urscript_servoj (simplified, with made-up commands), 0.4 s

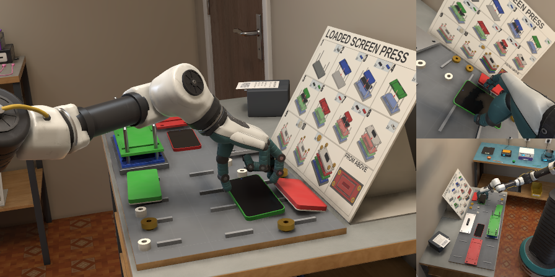R joints 11 44 72 16 -55 47, 463 -624 911, 9 -2 -100, 65 -76 7, 70, tips 15 6 125, 23 92 126, 6 91 125, -10 41 65, -21 39 59. Torso joints 442. Base. Camera -450 -1029 1327, 84 44 -32, 45 -89 -7
servoj([0.1986, 0.7593, 1.2568, 0.2803, -0.9612, 0.8212])
rq_move(70)
set_thumb([0.015, 0.006, 0.125])
set_index([0.023, 0.092, 0.126])
set_middle([0.006, 0.091, 0.125])
set_ring([-0.010, 0.041, 0.065])
set_little([-0.021, 0.039, 0.059])
set_torso([0.442])
set_base([0.000, 0.000, 0.0000])

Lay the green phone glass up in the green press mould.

servoj([0.2270, 0.7165, 1.1672, 0.2484, -0.8958, 0.7952])
rq_move(60)
set_thumb([0.015, 0.002, 0.125])
set_middle([0.006, 0.090, 0.125])
set_ring([-0.010, 0.040, 0.066])
